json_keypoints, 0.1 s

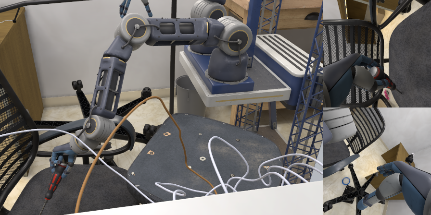R 521 7 951, 0 0 -100, 100 0 0, 81, tips 13 -10 103, 18 89 104, 3 90 105, -11 90 102. L 822 367 561, 38 34 -86, -71 70 -4, 22, tips 12 -19 104, 19 -53 105, 5 -55 105, -8 -36 47. Camera 650 1224 1289, -16 -84 -51, -98 18 1
{"right": {"points": [520.8, 7.4, 1071.4, 470.3, 7.3, 951.4, 570.9, 7.3, 951.3], "thumb": [12.5, -10.3, 103.3], "index": [17.8, 89.0, 104.3], "middle": [3.3, 89.6, 105.3], "ring": [-10.6, 89.9, 102.2]}, "left": {"points": [775.8, 326.6, 664.2, 806.7, 381.7, 560.1, 836.6, 352.2, 561.8], "thumb": [11.8, -19.3, 104.3], "index": [19.2, -52.7, 105.0], "middle": [5.3, -55.2, 105.0], "ring": [-8.4, -36.1, 47.0]}}

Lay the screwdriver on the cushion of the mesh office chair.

{"right": {"points": [520.6, 7.4, 1071.4, 470.3, 7.3, 951.4, 570.9, 7.3, 951.4]}, "left": {"points": [763.9, 313.8, 644.1, 799.9, 363.9, 540.2, 819.5, 344.4, 541.3], "thumb": [10.8, -27.3, 102.3], "index": [19.8, -53.6, 104.9], "middle": [5.3, -48.2, 103.0], "ring": [-8.3, -36.5, 47.3]}}
